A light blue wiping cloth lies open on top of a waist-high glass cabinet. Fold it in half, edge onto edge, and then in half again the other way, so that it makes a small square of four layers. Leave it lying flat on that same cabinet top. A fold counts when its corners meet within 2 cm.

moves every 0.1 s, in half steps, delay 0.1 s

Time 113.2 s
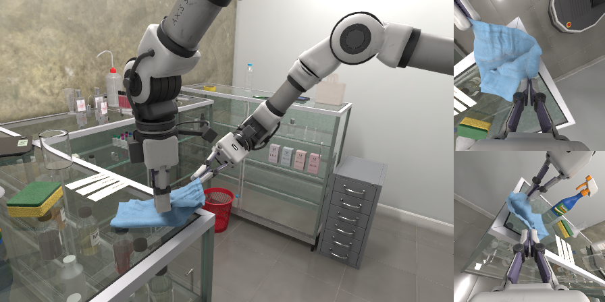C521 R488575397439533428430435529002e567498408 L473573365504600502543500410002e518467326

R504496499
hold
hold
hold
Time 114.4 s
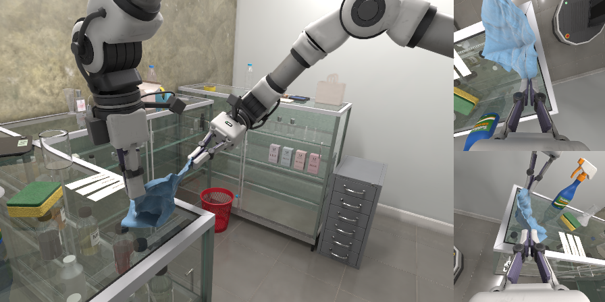C521 R486562394441542431419463546002e568485402 L464560357508599507563500422002e513462313

R470424502486516470500 L460428499504482497500
R465422507486516472500 L458424504502484498500
R465424511487514476500 L461426509500488500500
R469428512487512481500 L467430512500490500500
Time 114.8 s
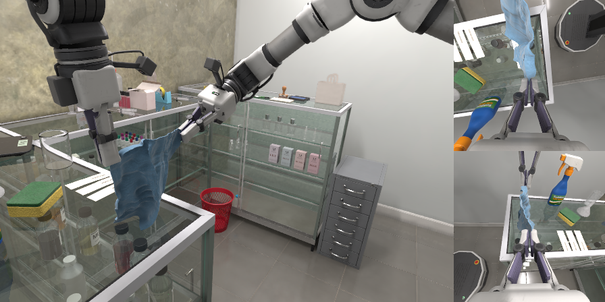C521 R478545395444549433420489559002e569478398 L453543356510599510574500432002e509461308

R477442511490510487500 L478444513500494500500
R485458510495508491500 L487460510500496500500
R495476505 L495478507
hold
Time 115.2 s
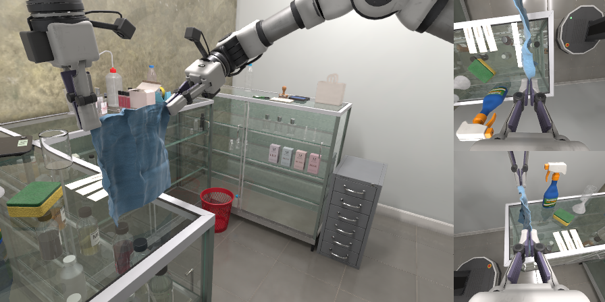C521 R473535397444550434423499564002e569478398 L448533358509599510576500435002e508463309

hold
hold
L506498499
hold
